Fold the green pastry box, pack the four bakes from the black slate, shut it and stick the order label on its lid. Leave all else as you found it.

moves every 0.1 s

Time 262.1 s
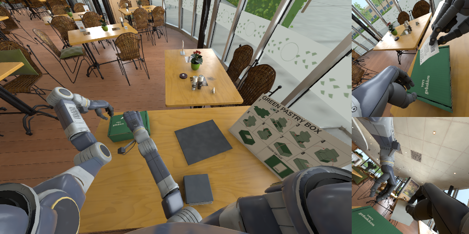C552 R434625352454553571471415545000t515543623i516554624m507545563r490543556l478541551e507618239 L399637360503600492440495420015t515468624i521438625m504438625r488437622l472435609e423611289 E497552

R501510500 L508499501
R500521501 L516498502
R500526502 L525498504
R500527501501501500500 L532498505500501500500
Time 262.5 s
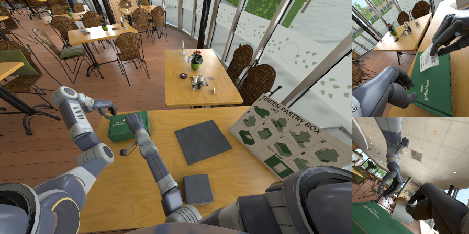C552 R434633352454553571471415545000t515543623i516554624m507545563r490543556l478541551e507618240 L406637361503600492440495420015t515468624i521438625m504438625r488437622l472435609e426613289 E497552

R501524499 L532498505
R501520498 L528498504
R502518497 L521498502
R503515497 L515498501
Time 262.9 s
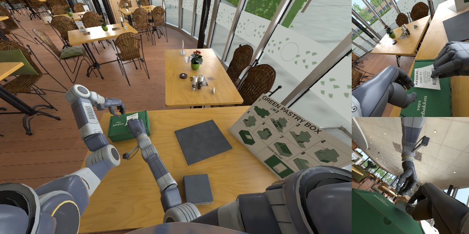C552 R434643352455553572472415544000t515543623i516554624m507545563r490543556l478541551e506617242 L417636364502600492439495421015t515468624i521438625m504438625r488437622l472435609e431615288 E497552

R502509498 L508499500
hold
hold
hold
